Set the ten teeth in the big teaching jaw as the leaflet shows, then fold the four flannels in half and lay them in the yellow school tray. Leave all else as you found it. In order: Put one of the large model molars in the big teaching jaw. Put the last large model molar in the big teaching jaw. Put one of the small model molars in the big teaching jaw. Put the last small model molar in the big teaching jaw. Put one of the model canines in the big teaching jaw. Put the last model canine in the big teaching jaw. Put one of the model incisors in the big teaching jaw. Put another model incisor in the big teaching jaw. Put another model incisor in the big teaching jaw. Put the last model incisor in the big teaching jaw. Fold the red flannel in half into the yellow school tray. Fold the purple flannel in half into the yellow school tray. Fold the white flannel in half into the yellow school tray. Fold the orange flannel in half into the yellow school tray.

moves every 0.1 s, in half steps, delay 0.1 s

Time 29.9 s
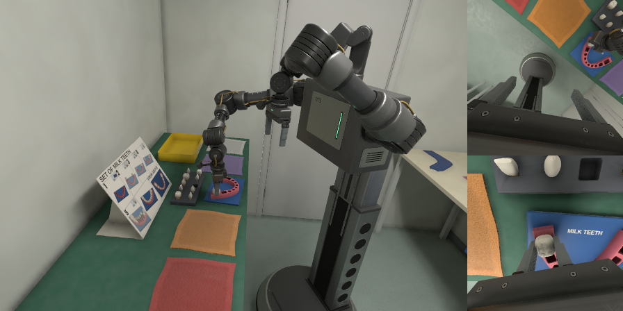C525 R492686536500600500485500599032e499587588 L548595492500600500466500594110e553511432

R502500499
R502498499
hold
hold
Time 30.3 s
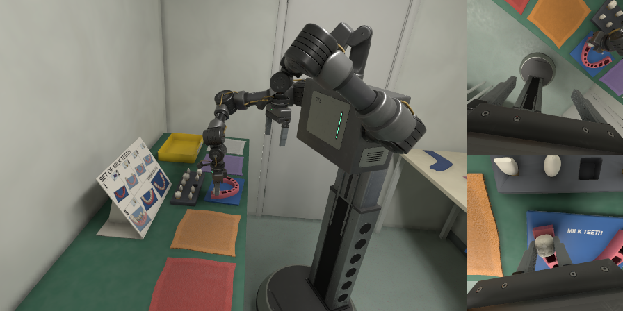C525 R493686536500600500485500599032e499587588 L548595492500600500466500594110e553510432

hold
R499498498
R499496498
hold
hold
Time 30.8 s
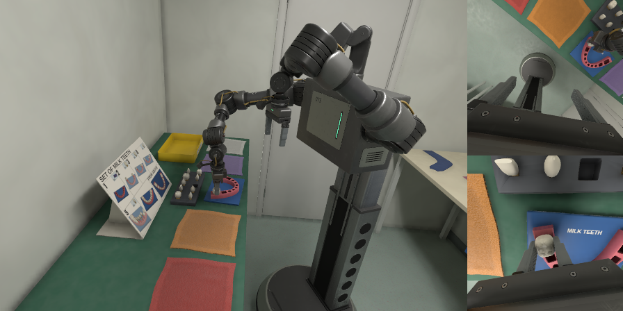C525 R492686536500600500485500599032e499586588 L548595492500600500466500594110e553510432

hold
R502502499
hold
R502504499e497494497
R500504500e497494497
